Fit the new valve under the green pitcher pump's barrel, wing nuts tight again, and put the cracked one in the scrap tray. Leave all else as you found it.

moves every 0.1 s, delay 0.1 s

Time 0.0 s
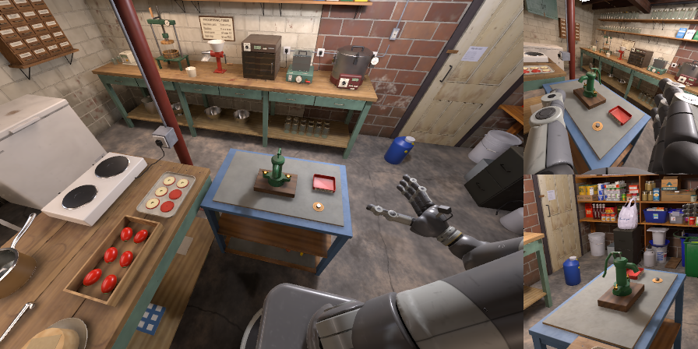C547 R621639352449507586585487552152t500408676i530590678m500590678r470590678e613550267

hold
B500500503
B500500511
B500500522
R499500501 B500500533
B500500542
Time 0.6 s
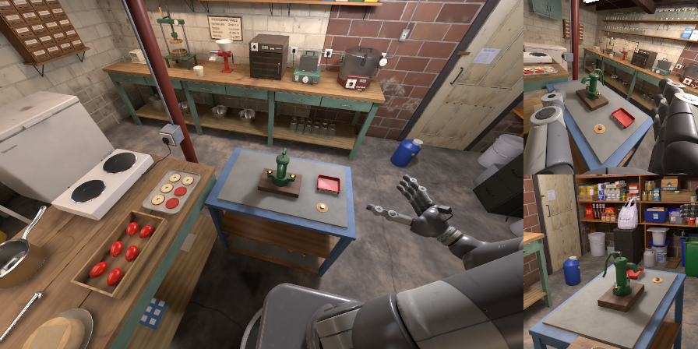C547 R621639352449507586585487552152t500408676i530590678m500590678r470590678e612550267

B500500551
R499500500 B500500559
B500500566
R499500501 B500500571
B500500574
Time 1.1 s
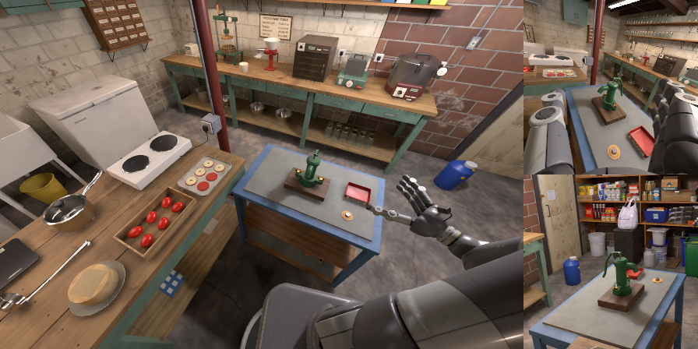C547 R621639352449507586585487552152t500408676i530590678m500590678r470590678e612550267

R499500500 B500500577
B500500578
B500500577
B500500574
B500500570
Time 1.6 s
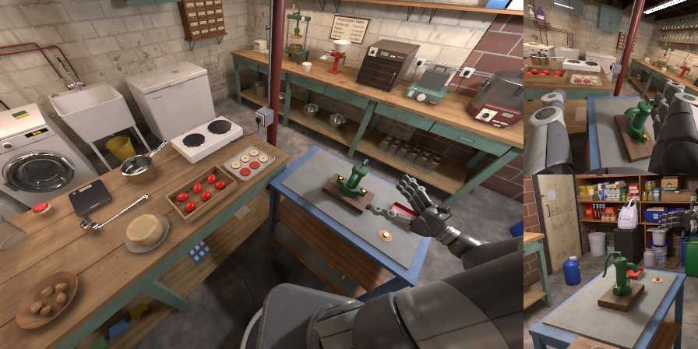C547 R620640352449507586585487552152t500408676i530590678m500590678r470590678e612550267

B500500565
B500500558
B500500550
R501500499 B500500541
B500500532
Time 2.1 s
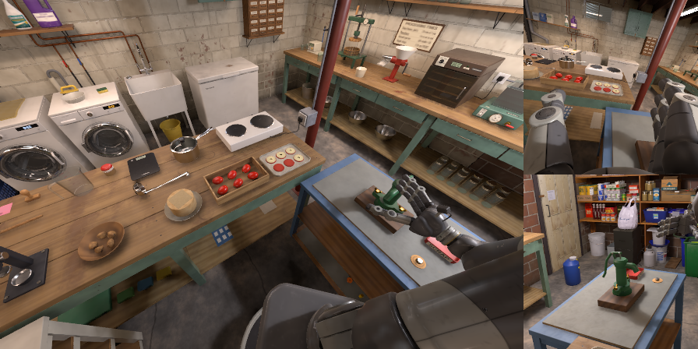C547 R621640352449507586585487552152t500408676i530590678m500590678r470590678e613550266

B500500522
B500500511
R501499499 B504500503
B514500499
B527500499
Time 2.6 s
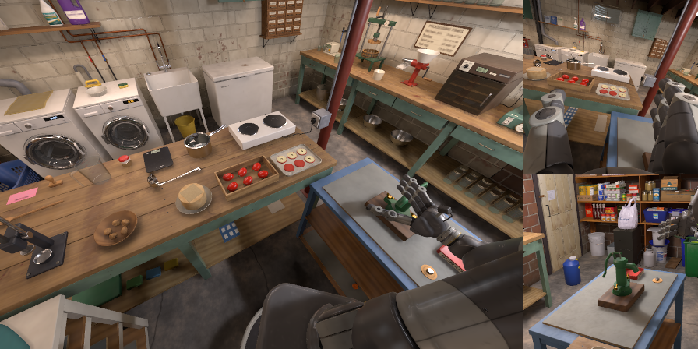C547 R621639352449507586585487551152t500408676i530590678m500590678r470590678e613550268

B539500500
B548500500
B555500500
B560500501
B561500501
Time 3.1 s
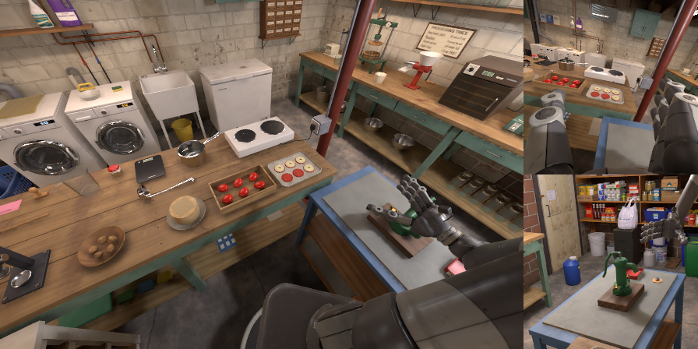C547 R621639352449507586585487552152t500408676i530590678m500590678r470590678e612550264

B559500501
B554500501
B546500500
R500500499 B535500500
B522500500
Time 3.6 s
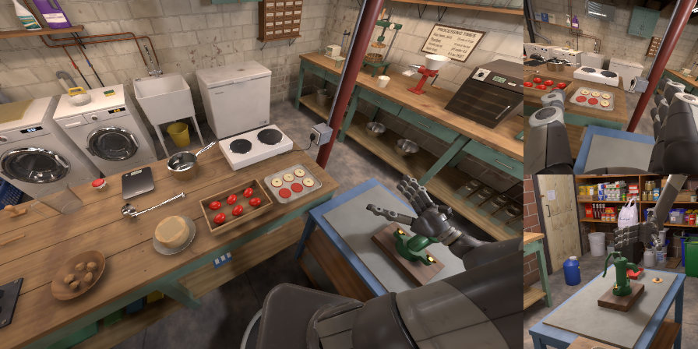C547 R621640352449507586585487552152t500408676i530590678m500590678r470590678e612550264

B510500500
B502500494
B501500482
B504500467
R502500500 B506500454
